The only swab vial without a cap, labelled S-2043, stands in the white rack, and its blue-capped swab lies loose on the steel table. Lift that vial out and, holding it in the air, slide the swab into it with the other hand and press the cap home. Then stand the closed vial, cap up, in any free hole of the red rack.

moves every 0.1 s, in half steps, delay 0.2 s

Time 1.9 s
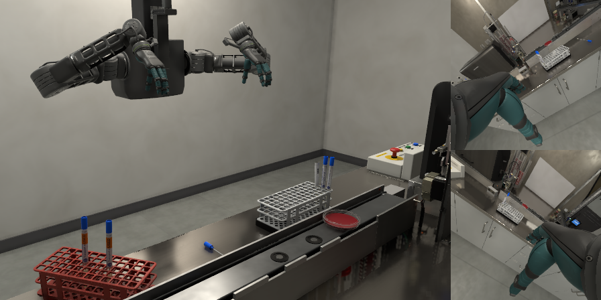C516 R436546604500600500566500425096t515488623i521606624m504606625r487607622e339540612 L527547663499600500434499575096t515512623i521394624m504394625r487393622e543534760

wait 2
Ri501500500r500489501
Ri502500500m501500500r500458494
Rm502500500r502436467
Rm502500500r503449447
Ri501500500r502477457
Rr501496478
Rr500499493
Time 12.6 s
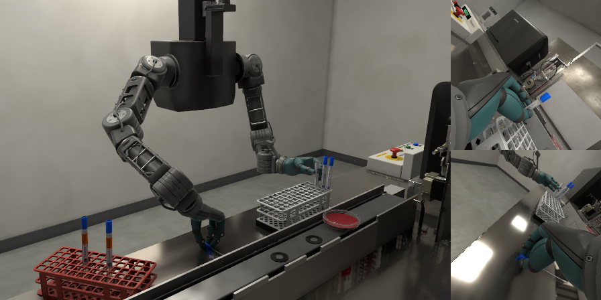C516 R484633488502600501576498564007t515535624i523556625m506557625r490540562e420567541 L568605550519499402402508481007t515466624i521444626m504444626r488445622e539611682

hold
Rr500501497
L499500502
hold
Rr500501498 L499502502
hold
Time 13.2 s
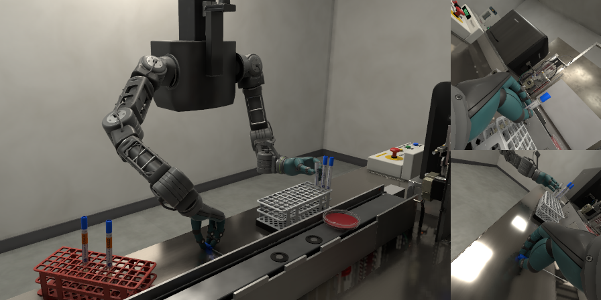C516 R484633488502600502576497564007t515534624i524556626m506557625r490541558e420567541 L568605550519499402402508481007t515466624i521444626m504444626r488445622e539611682

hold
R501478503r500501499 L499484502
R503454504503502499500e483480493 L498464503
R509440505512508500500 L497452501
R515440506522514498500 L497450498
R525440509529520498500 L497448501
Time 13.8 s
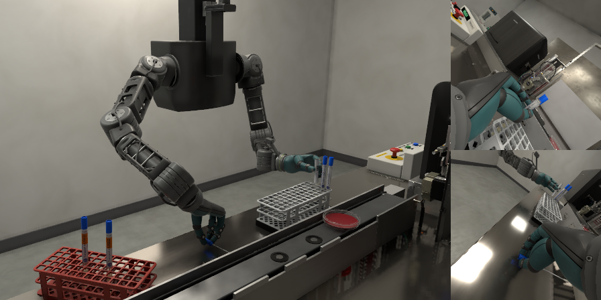C516 R485627489502600503577496563007t515534624i524556626m506557625r490543556e418564540 L567600551519499402402507481007t515466624i521444626m504444626r488446622e538611682

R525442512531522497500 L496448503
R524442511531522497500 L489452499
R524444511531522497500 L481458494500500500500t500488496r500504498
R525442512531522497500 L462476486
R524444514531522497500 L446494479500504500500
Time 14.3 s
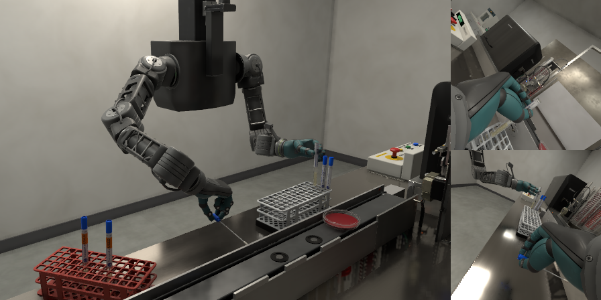C516 R490612492506596526586482547007t515534624i524556626m506557625r490543556e421562539 L566588551519499402402507481007t515466624i521444626m504444626r488446622e537611680

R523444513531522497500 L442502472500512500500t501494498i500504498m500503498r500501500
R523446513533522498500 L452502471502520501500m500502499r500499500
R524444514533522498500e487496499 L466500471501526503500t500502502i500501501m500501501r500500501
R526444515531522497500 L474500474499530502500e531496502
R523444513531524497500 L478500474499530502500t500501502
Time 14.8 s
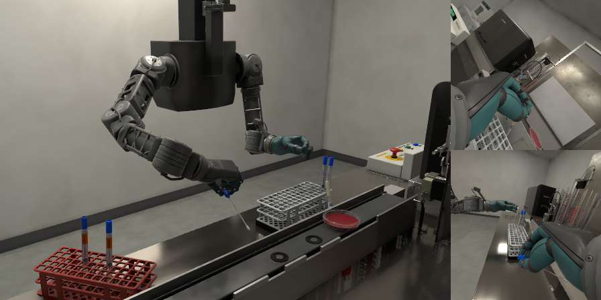C516 R497596496516585550593470521007t515534624i524556626m506557625r490543556e421562539 L553585545511499401401507489000t515458622i521449624m504449624r488449621e533611676

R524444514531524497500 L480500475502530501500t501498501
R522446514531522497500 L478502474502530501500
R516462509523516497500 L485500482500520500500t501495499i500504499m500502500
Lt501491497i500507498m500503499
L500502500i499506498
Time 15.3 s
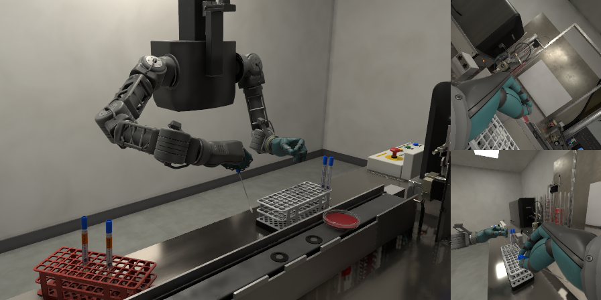C516 R504580501530567568594466492007t515534624i524556626m506557625r490543556e415562539 L546585538484499401401506516000t515460625i521448626m504449625r488449622e541610676

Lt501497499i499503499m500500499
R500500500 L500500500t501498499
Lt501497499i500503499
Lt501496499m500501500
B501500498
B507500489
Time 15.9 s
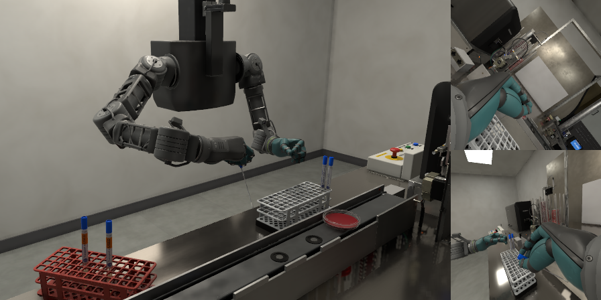C516 R505579501533564570593466488007t515534624i524556626m506557625r490543556e414562540 L545585537481499402402506519000t514459624i521449626m504450625r488449622e542609675

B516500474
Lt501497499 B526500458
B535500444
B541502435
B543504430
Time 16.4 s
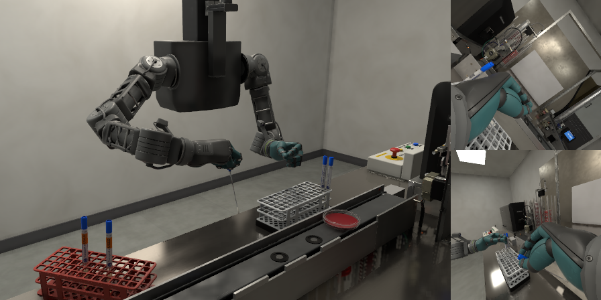C516 R495579493539564566592466479007t515534624i524556626m506557625r490543556e410562539 L538585525472499404404506528000t514459624i521449626m504450625r488449622e546609666

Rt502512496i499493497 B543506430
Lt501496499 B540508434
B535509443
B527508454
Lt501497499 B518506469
